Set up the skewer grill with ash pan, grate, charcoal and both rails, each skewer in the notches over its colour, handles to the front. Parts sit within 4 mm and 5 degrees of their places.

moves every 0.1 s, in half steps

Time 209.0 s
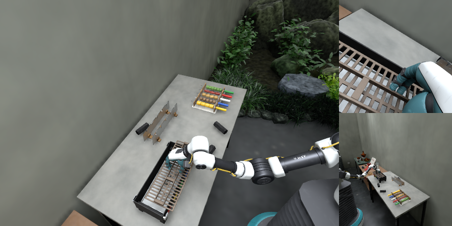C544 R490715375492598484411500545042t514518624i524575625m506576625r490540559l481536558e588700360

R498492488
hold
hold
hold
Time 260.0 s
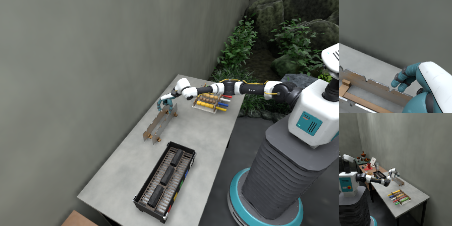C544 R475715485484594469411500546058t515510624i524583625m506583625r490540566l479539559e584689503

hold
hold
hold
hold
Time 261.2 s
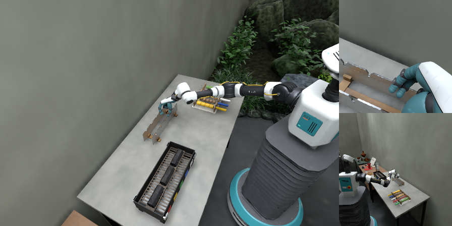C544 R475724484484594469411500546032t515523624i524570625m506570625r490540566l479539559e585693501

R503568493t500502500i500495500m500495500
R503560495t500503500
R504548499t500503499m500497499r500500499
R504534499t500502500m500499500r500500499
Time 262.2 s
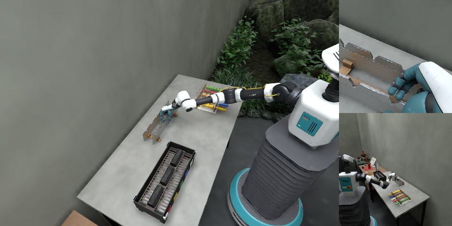C544 R475738483485594469411500545024t515527624i524566625m506566625r490540566l479539559e586701496

R504496499
hold
Rr499500500
hold
R502496498
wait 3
Rt500504500i500496500m500496500r501500500
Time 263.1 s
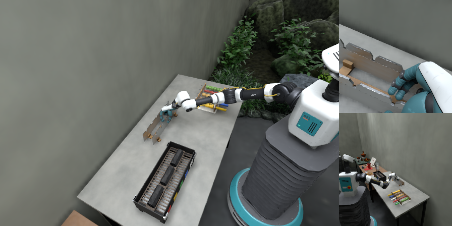C544 R475738483485594469411500545024t515527624i524566625m506566625r489540566l479539560e586701496

hold
Ri500496500m500496500
Rt500503500i500496500m500496500
Ri500496500m500496500
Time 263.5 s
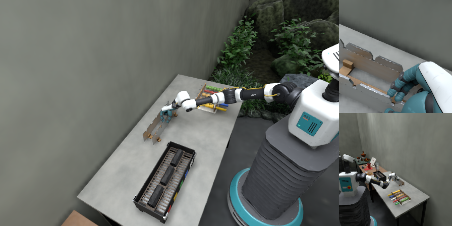C544 R475738483485594469411500545015t515531624i524561625m506561625r490540566l479539560e586701496

Rt500503500i500496500m500496500
Rt500503500i500496500m500496500
Rt500503500i500496500m500496500
Rt500503500i500495500m500496500
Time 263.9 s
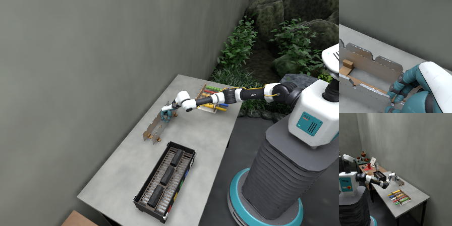C544 R475738483485594469411500545006t515535624i524556625m506556625r490540566l479539560e586701496

Rt500503500i500495500m500496500
Rt500503500i500495500m500496500
Rt500501500i500499500m501500500
Rt501510497i498496498m500497498r500500499l500500499
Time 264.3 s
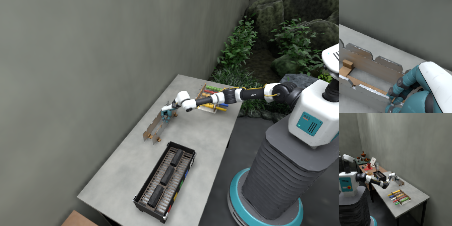C544 R475738483485594469411500545002t515536625i524553626m506553626r490540566l479539560e586701496

Rt502519492i497492496m499492495r500500497l500500497
Rt503524489i497488494m499489493
Rt503522490m499489494r500500497l501500497
Rt503522491i497487495r500500497
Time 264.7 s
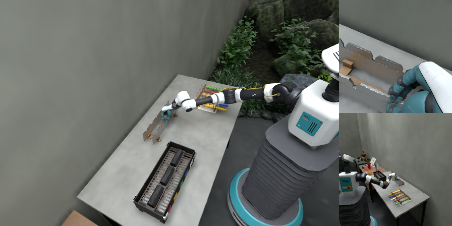C544 R475738483485594469411500545000t515539623i524552625m506552624r491540562l479539556e586701496

Ri497488495l501501498
Rr499500497l500501498
hold
Rr500501497l500500498
Rl501498502
hold
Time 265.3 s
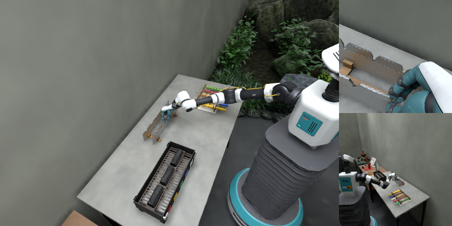C544 R475738483485594469411500545000t515539624i524552625m506552624r490541558l479539554e586701496

hold
Rl502499502
Rl502499502
Rl502499502
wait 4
R504470499
R504442497
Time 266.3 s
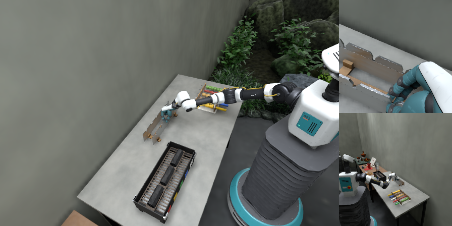C544 R475737483485594469411501545000t515539624i524552625m506552625r491541558l481537557e586701497

R501412482
R499402462
R493412430
R489436406
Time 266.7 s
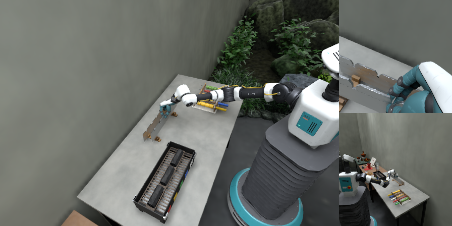C544 R474721476484594469411500545000t515539624i524552625m506552625r491541558l481537557e582698494

R484460389
R483470385
R485478383
R487480384
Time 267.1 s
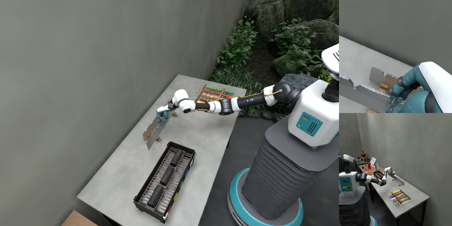C544 R471715454485594469411501545000t515539624i524552625m506552625r491541558l481537557e573705471

R487480382
R485482385
R485482385
R485482385
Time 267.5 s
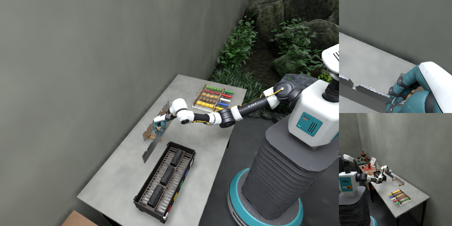C544 R467713431485594469411501545000t515539624i524552625m506552625r491541558l481537557e568704447

R485480383
R485482383
R485482385
R485482385
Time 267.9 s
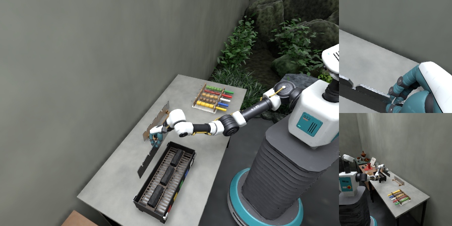C544 R463710408485594469411501545000t515539624i524552625m506552625r491541558l481537557e566696427

R486480389
R487482397
R491484416
R495488436500500500500
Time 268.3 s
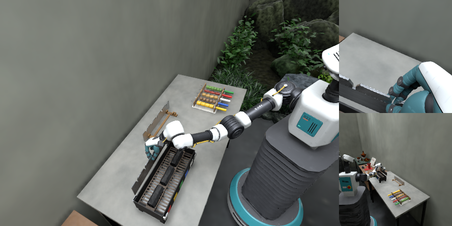C544 R460708387485594469411501545000t515539624i524552625m506552625r491541558l481537557e566682413

R500490465
hold
R504494501
hold
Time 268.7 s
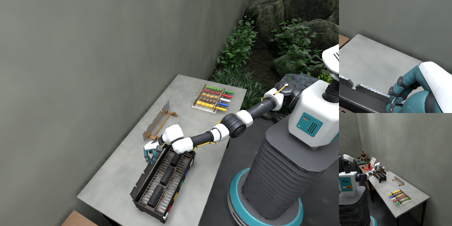C544 R459707383485594469411501545000t515539624i524552625m506552625r491541558l481537557e565677410

hold
R507494505502500502500
R508494509505502503500
R508494513505502503500
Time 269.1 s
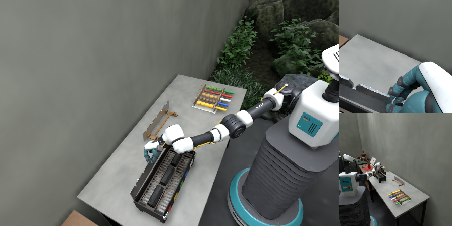C544 R460707384484594471411499546000t515539624i524552625m506552625r491541558l481537557e566678411

R508496511504502501500
R508502509504502501500
R507510503
R508514499
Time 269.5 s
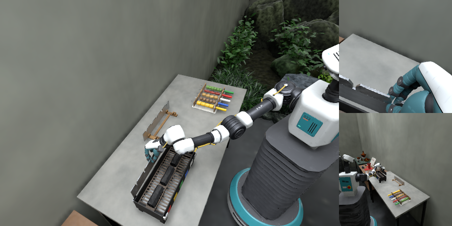C544 R460709386483595473412497547000t515539624i524552625m506552625r491541558l481537557e566681411

R508512497
R506508499
R504506499
R504506497
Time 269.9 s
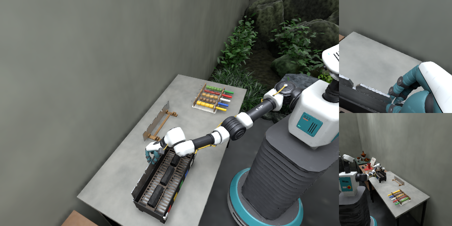C544 R460712385483595473412497547000t515539624i524552625m506552625r491541558l481537557e567683411

R503502495
R503498495
R503496495498500500500
R504498497
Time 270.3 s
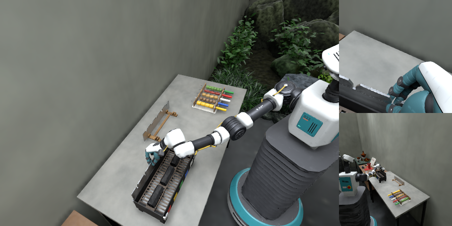C544 R460713384483595473412498547000t515539624i524552625m506552625r491541558l481537557e567682411

R504498501496500503500
R505500503496500503500
R507504503496500503500
R507506503
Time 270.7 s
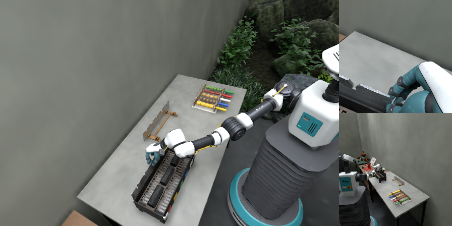C544 R460714385482594471412498547000t515539624i524552625m506552625r491541558l481537557e567684411

R509508504498500502500
R507508505
R507510503498500500500
R504508499
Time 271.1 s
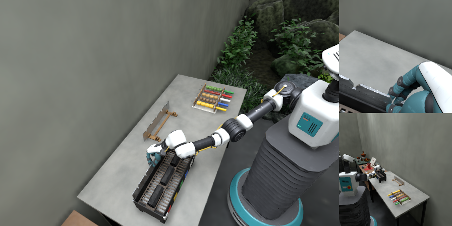C544 R461717385481594470412497547000t515539624i524552625m506552625r491541558l481537557e568688412

R504508499
R504502499
hold
hold
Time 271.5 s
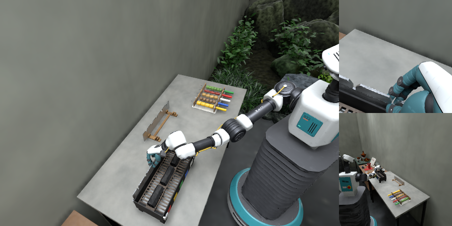C544 R461719385481593470412498547000t515539624i524552625m506552625r491541558l481536557e568688412

hold
R504496499t502517494i498491497m500492496l500499501
Rt501506498i499497499m500497499
Rt500499500i500501500m500501500l500501500
Rt500497500i500504500m500503500l500501499
Rt500496500i500507501m500505500
Rt500483500i499515500m500518500r500499503l500501501
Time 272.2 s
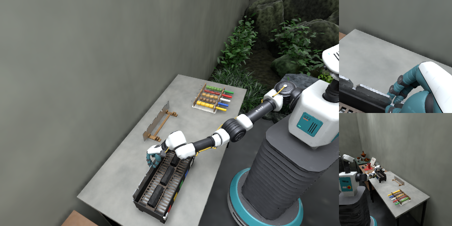C544 R461719385481593470412498547006t515535624i524556626m506556625r491541558l480537557e568688412

Rt500473500i500525499m500525500r500498503l500501501
Ri500521499m500520500r500499506
Ri500516500m500515500l500501501
hold
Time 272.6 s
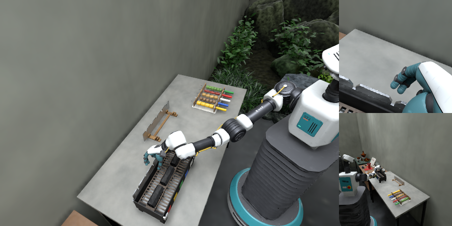C544 R461719385481593470412498547057t515510624i523582625m506581625r491540563l479538558e568688412

Rm500504500r499500502
Rl500501501
Rr500500502
Rr500501502
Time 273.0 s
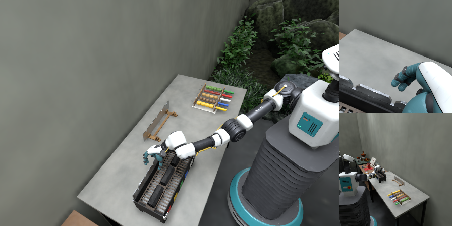C544 R461719385481593470412498547062t515508624i523585626m506585625r490540565l479539560e568688412

hold
hold
R504494499
R504476499
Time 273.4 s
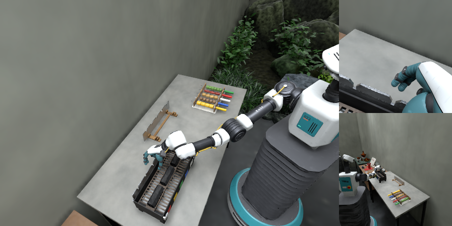C544 R461719385482594470412498547062t515508624i523585626m506585625r490540566l479539560e568688412

R506454499
R517430493504500499500
R536426483508500497500
R561442467511498492500
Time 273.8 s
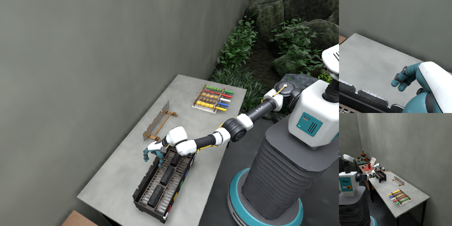C544 R463708384482594472412497547062t515508624i523585626m506585625r490540567l479539560e568686410

R580474457514498489500
R578516458516498489500
R563546466516498489500
R539560481513498492500
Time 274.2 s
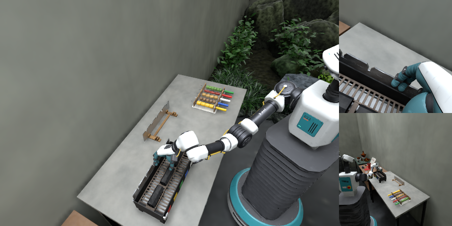C544 R478709377489598481411499546062t515508624i523585626m506585625r490540567l479539560e574691404

R519552491507498495500
R506530497
hold
hold
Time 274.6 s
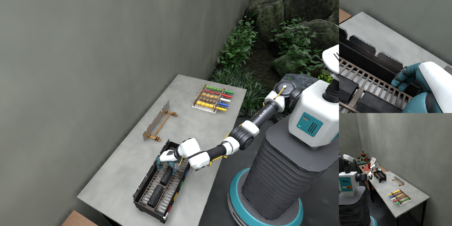C544 R479717376492598484411500545062t515508624i523585626m506585625r490540567l479539560e576694404

R504496499
hold
hold
hold
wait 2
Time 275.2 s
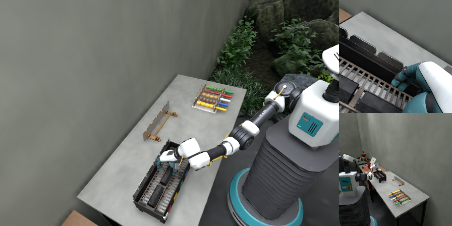C544 R480717375492598484411500545062t515508624i523585626m506585625r490540567l479539560e576694404

R504516501
R502536502
R502554500502500500500
R502554500
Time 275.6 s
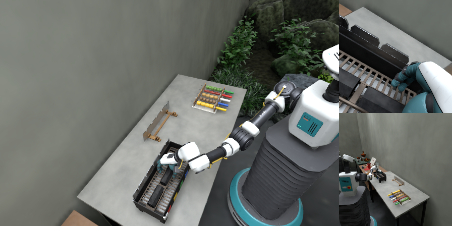C544 R479725376492599485411500545062t515508624i523585626m506585625r490540567l479539560e577696404

R504548499
R504534499
R506518499
hold
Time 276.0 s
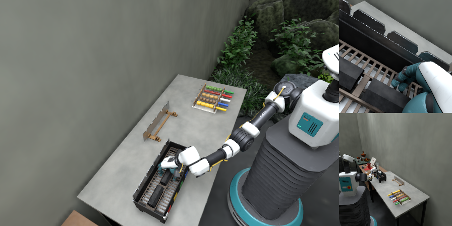C544 R480732375492599485411500545062t515508624i523585626m506585625r490540567l479539560e578699405

R508496499
R508496497
R508496497
R508496497
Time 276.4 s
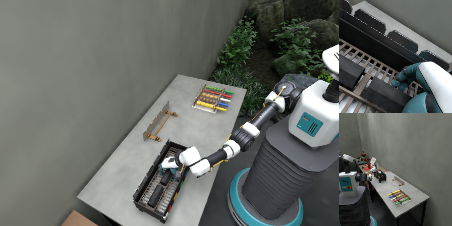C544 R480731375492599485411500545062t515508624i523585626m506585625r490540567l479539560e579699405

R508496499
R508496497
hold
hold
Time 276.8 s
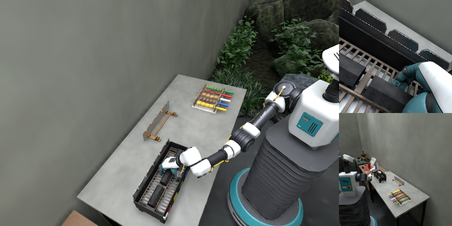C544 R481731375492599485411500545063t515508624i523586626m506586625r490540567l479539560e579700405

Ri501499499
hold
hold
hold
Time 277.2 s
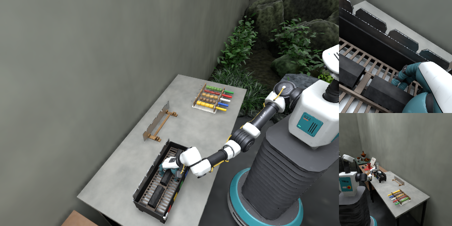C544 R481731375492599485411500545062t515508624i524585625m506586625r490540567l479539560e579700404

hold
Rt500498500i500502500m500502500
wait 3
R504488501
R504468501
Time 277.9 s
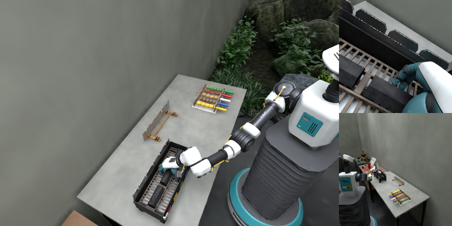C544 R481730375492599485411500545066t515506624i524587625m506587625r490540567l479539560e579700404

R502440502
R501414506498500500500
R499398518
R496402543498500500500
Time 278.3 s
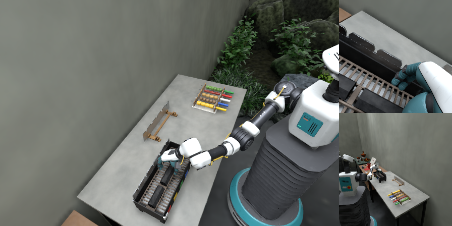C544 R481714377492598484411500545066t515506624i524587625m506587625r490540567l479539560e577696404

R488414569498500502500
R484442592498500502500
R482460605496500503500
R481480611496500501500
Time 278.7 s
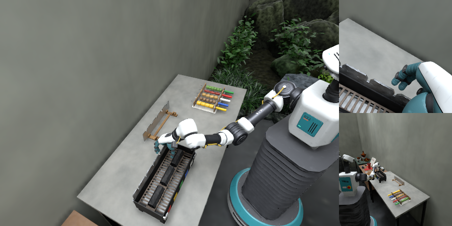C544 R477704395490598482411500545066t515506624i524587625m506587625r490540567l479539560e572696413

R482488613496500501500
R482494613496500503500
R482496615496500503500
R480496613494500503500
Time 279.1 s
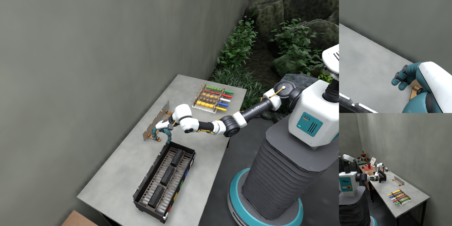C544 R473704418490597479410500545066t515506624i524587625m506587625r490540567l479539560e568700429

R480494613494500503500
R482496613494500503500
R482496613
R482498613496502503500
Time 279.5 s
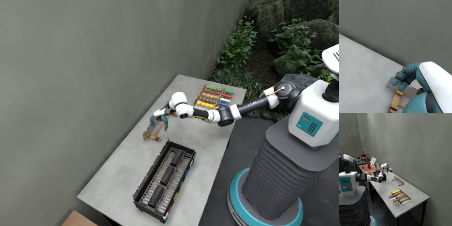C544 R468704440488596476410500544066t515506624i524587625m506587625r490540567l479539560e565699448

R482496613494502503500
R482496615494500503500
R482496613496500503500
R482500613496500503500
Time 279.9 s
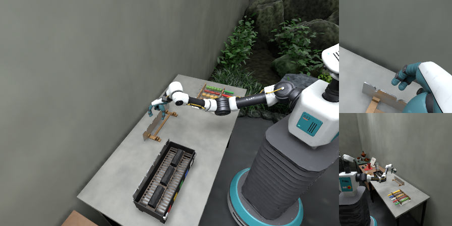C544 R464704463487595473411500545066t515506624i524587625m506587625r490540567l479539560e565695465

R481510609496500503500
R483522609496500503500
R484538601496502503500
R489556583
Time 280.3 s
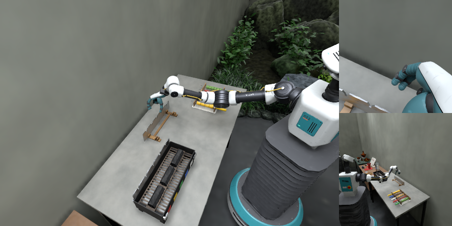C544 R460710484486594470411501545066t515506624i524587625m506587625r490540567l479539560e566689475

R492568558498500502500
R498568533
R501554516
R503528504500502502500
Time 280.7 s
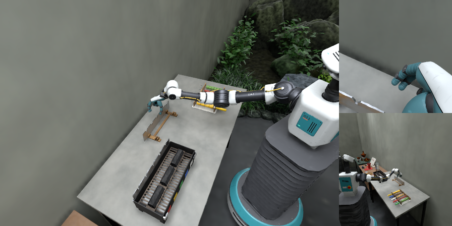C544 R458723491485594469410501545066t515506624i524587625m506587625r490540567l479539560e566689476

hold
hold
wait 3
R506494497
R508494497
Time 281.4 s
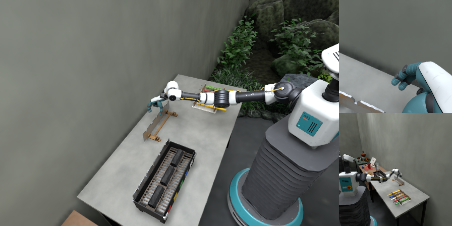C544 R458723491484594469411500545066t515506624i524587625m506587625r490540567l479539560e567690476

hold
hold
hold
R511516502t500510500i499490500m500492500
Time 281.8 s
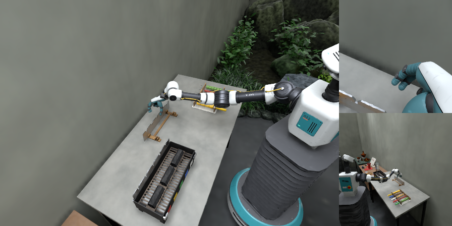C544 R458723490484594469411500545066t515506624i524587625m506587625r490540567l479539560e567690477

R513536504t500514500i499486500m500488500
R513552506t500513500i500487500m500488500
R509554503t500510500i500489500m500488500
R506546499t500509500i500496500m500490500
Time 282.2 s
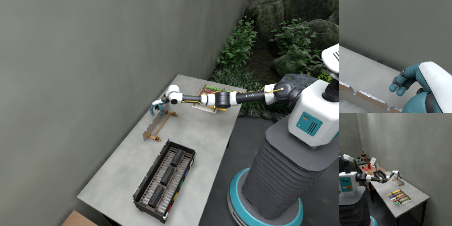C544 R460733492485594469411500545036t515521624i524571625m506573625r490540567l479539560e569694478

R506534497t500501500i500496500m500495500
R506516497t500502500i500497500m500497500
R506504499t500500499i500501500r500500499
Rt501509498i499497499m500495498r500500498l500500498
